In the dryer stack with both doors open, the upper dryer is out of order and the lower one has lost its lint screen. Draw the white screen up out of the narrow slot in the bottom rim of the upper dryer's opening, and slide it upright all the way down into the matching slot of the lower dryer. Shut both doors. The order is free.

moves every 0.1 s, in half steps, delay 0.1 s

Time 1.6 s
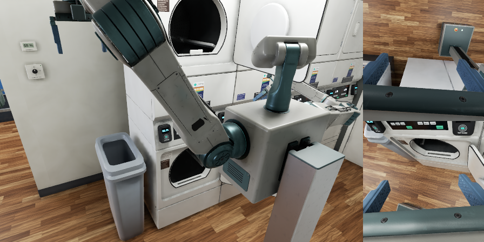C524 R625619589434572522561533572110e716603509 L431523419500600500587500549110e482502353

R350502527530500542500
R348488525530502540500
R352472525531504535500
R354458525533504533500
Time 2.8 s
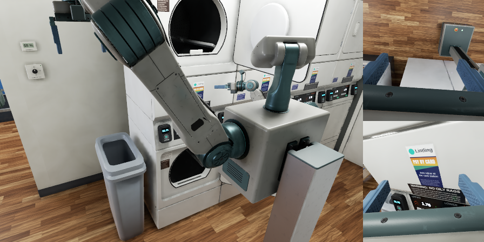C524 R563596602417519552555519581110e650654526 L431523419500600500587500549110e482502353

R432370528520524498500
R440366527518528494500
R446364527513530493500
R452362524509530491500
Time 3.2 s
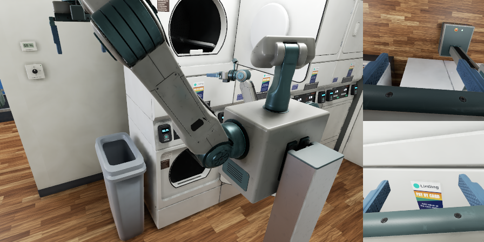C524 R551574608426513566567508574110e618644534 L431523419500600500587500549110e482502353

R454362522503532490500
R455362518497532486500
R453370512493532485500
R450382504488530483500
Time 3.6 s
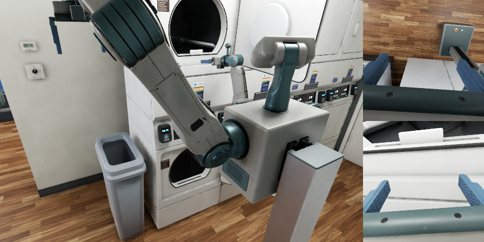C524 R543553611439517577579503562110e595626537 L431523419500600500587500549110e482502353

R454404498486524483500
R459426494487520485500
R473452492489512489500
R488472495
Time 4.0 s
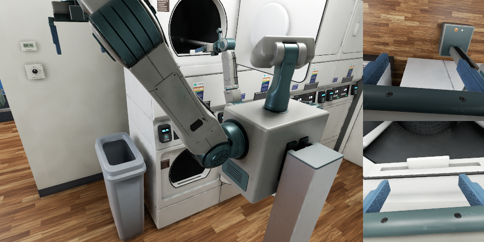C524 R536540611450527582585500552110e581609536 L430523419500600500587500549110e483502353

hold
hold
hold
hold
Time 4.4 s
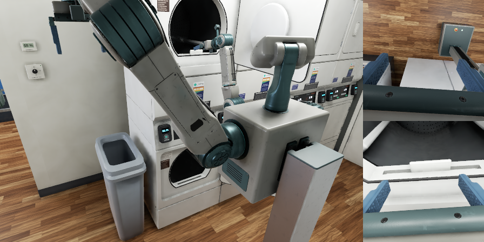C524 R535539611451529582586500551110e580607536 L431523419500600500587500549110e483502353

hold
hold
hold
R506496497
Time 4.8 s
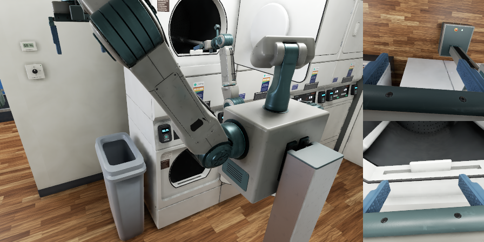C524 R535539610451529582586500551110e579607536 L430523419500600500587500549110e482503353

R508496497
hold
hold
hold
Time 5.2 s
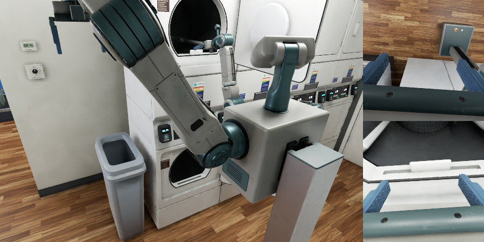C524 R535539610451529582586500551110e579607536 L431523419500600500587500549110e483502353

R504496498
hold
R504498500
R501502512506502503500
R496508528513502509500
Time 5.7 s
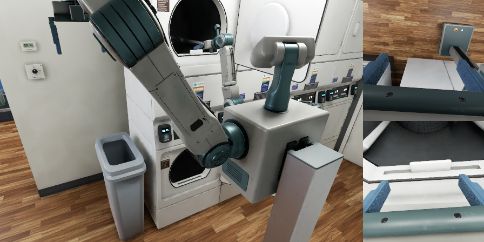C524 R535539610451529582586500551110e579606536 L430523419500600500587500549110e482502353

R492516547523504514500
R487522561530504517500
R484526570532504517500
R480524572530504517500
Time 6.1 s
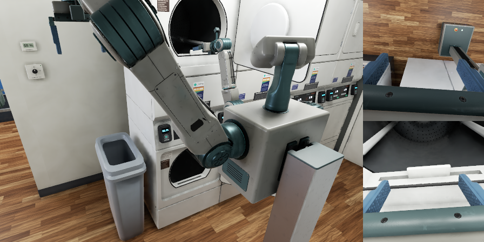C524 R533541617451516586587500550110e581614535 L431523419500600500587500549110e483502353

R478520570525504514500
R476516566517502509500
R475510560510502505500
R477506554
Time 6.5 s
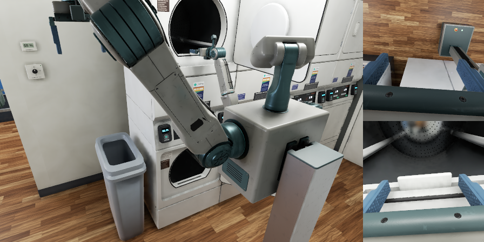C524 R529544627452503588588500548110e582617534 L431523419500600500587500549110e483502353

R478504550502500502500
R482504544
R487504531
hold
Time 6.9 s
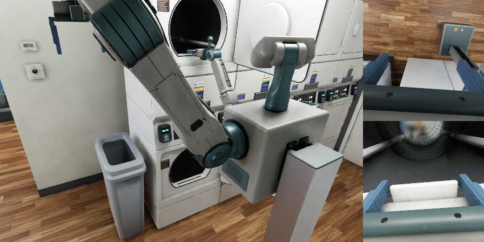C524 R525546636452501588588500548110e582613536 L430523419500600500587500549110e483503353

R501498506
R504496500500500500460
R504496498500500500460
R504498498500500500460
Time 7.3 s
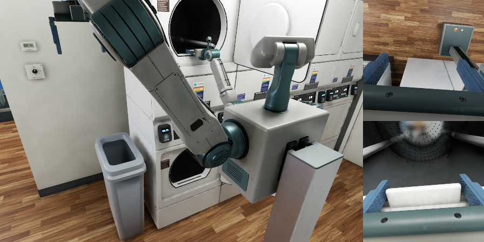C524 R524546638452500588588500548110e582612536 L431523419500600500587500549110e483503353

R504498500500500500460
R504498500500500500490
R504498500500500500490
R504498500500500500490
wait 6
R506500499
R506500501
hold
hold
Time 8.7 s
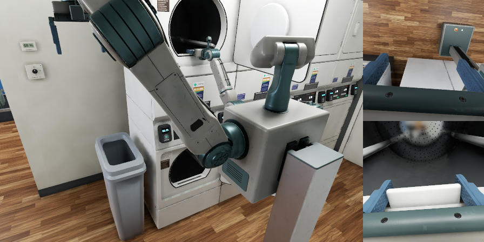C524 R524546638452501588588500548100e582611536 L430523419500600500587500549110e483502353

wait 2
R504482500
R504462500
R504438500
R504422498
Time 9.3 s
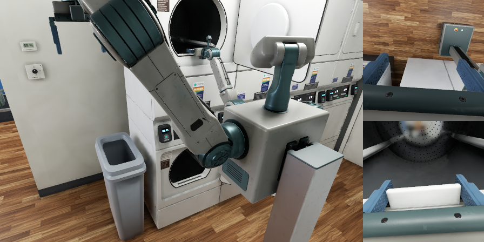C524 R524544639452501588588500548100e582610537 L431523419500600500587500549110e483502353

R505416493
R505414493
R506414495
R504416498
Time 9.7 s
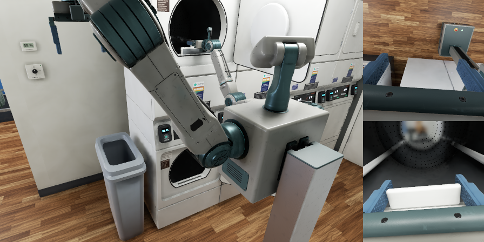C524 R524530638452501588588500548100e581598539 L430523419500600500587500549110e483503353

R504420500
R506424497
R507432493
R511442489
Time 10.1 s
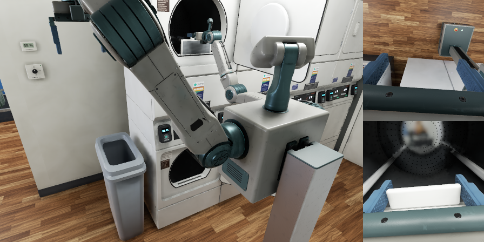C524 R524519638452501588588500548100e581587539 L430523419500600500587500549110e483503353

R514456479
R519470470
R528480455
R535490441
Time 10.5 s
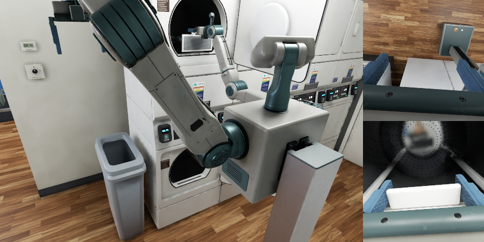C524 R525513635452501588588500548100e581584539 L431523419500600500587500549110e483503353

R545496422
R552498407
R559500394
R561506390
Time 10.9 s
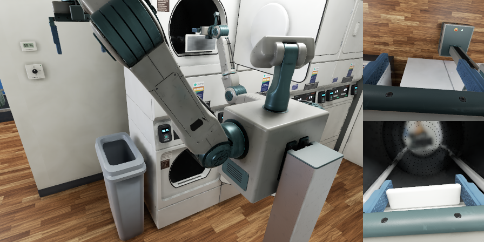C524 R533513622452501588588500548100e580593539 L430523419500600500587500549110e483503353

R559524392
R556546403
R545578422
R535604443
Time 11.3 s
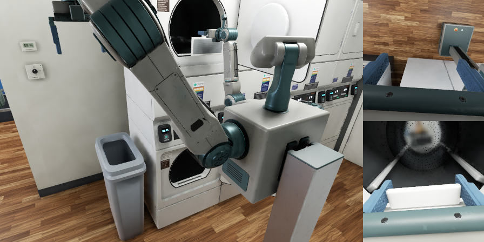C524 R541519606452500588588500548100e580605537 L431523419500600500587500549110e482502353

R523626466
R515638483
R509644493
R506644495
